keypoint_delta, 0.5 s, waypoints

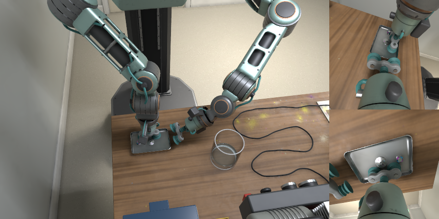R -51 784 477, 0 100 0, -99 0 -14, 40. L 34 758 469, -79 60 -16, -20 1 98, 40. Camera 790, 0 80 60, 100 0 0

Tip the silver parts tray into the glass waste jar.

R500506500460499495540499507 L496505502497494493502496494
